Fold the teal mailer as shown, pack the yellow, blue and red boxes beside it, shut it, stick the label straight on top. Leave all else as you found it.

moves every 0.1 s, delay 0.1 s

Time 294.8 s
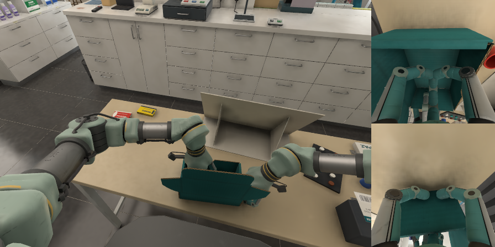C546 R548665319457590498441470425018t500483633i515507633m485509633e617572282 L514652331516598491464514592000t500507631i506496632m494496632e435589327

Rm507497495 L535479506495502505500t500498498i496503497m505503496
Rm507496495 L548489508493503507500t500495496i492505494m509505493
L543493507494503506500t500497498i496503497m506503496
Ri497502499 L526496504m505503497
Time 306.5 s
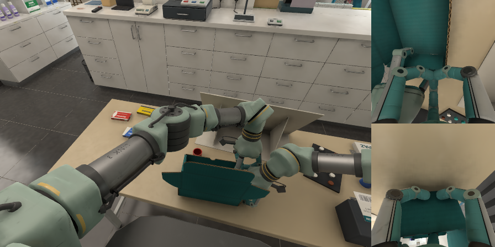C546 R547665319457590498440470425017t500484632i514508632m486509633e616572282 L552651336498597476468522592000t500508627i505497628m493497628e489580321

Lt500503503i500497502m500503501
Lt500502502i499497501m500503500
Rt500494502i501507501m513493485 Lt500497498i493502494m507507493
Rt500485502i509511501m507497487 Lt500491493i486507486m514510485
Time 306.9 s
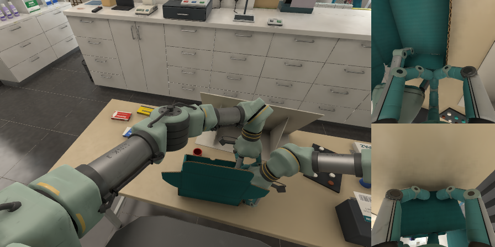C546 R547665319457590498440470425018t500483633i515508632m486509633e616572283 L552651336499597476468522592000t500508628i505494629m492498629e489580321

Rt500484502i510512501m505498487
Rt500492500i509512502m502498490 Lt500492494i488506488m513509487
Rt500501498i505510501m501498494 Lt500495497i492504493m510507492
Rt500504498m499499497 Lt500498500i497502498m505505497
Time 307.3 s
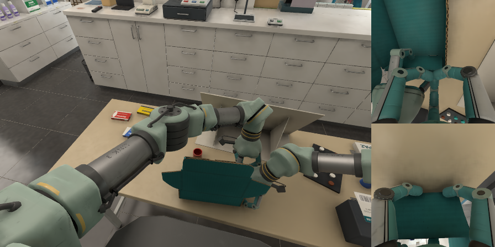C546 R547665319457590498441470425037t500470634i526517633m486510625e616572282 L552651336499597476468522592000t500508627i504495628m492498628e489580321

Rm498499500 Lt500502503i502499502m500502501
Ri499502500m497500501 Lt500504503i504498503m498500502
Ri497500500m497500502 Lt500501502i501500501m501502500
Ri496499500m496501504 Lt500496498i492504493m509506493
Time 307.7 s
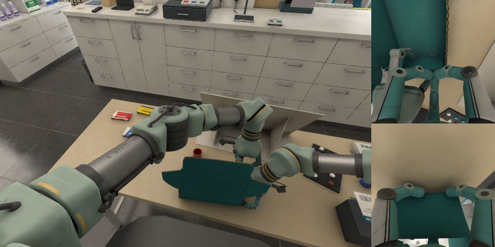C546 R547665319457590498441470425039t500473633i527520633m482510626e616572282 L551651336499597476468522592002t500509628i506494630m491498630e489580321

Ri495498499m495502505 Lt500491494i485509485m515510485
Ri497496499m496503505
Ri497497499m497503503 Lt500493495i489507490m512508489
Ri498496500m498502502 Lt500496498i494504495m508506494
